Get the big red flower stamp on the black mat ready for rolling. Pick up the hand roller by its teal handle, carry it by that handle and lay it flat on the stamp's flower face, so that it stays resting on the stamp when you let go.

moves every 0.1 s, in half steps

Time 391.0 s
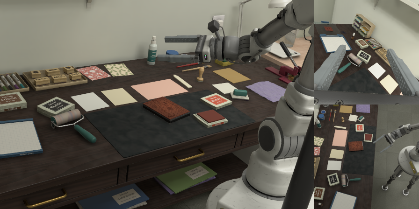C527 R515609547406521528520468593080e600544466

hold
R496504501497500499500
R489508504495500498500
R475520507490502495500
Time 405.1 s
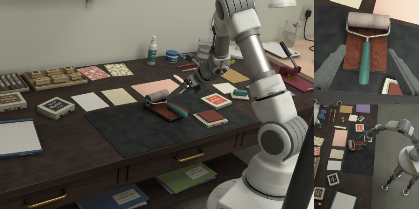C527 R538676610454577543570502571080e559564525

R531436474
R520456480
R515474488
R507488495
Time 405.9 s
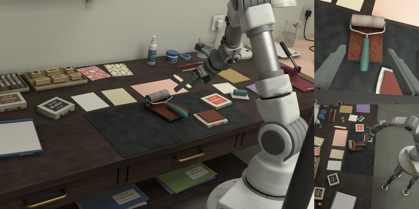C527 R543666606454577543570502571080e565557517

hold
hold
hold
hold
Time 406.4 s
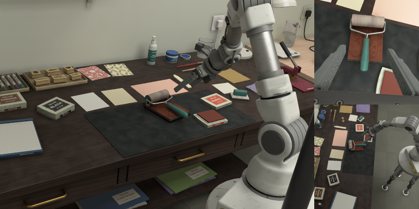C527 R543666605454577543570502571080e565557517

done
